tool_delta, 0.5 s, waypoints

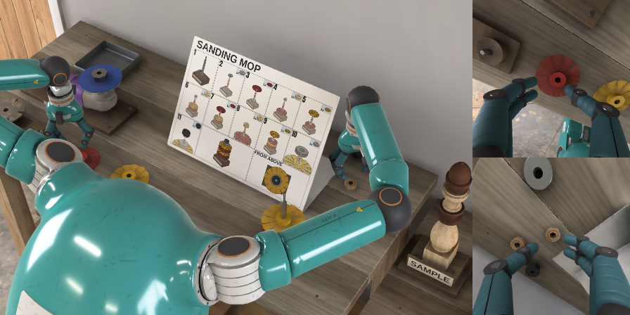R 240 1408 1312, -1 100 6, -97 1 -25, 39, tips 0 -29 146, 12 27 146, -12 27 147. L -465 1404 1425, -1 100 0, 99 1 -17, 42, tips 0 30 146, 12 -29 147, -12 -29 147. Base. Camera 1468, -2 72 69, 100 3 0

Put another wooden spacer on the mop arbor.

R501502521500500501492t500504499i500498500m500497500 L500500500500500500499t500500500i500499500m500500500 B500500500
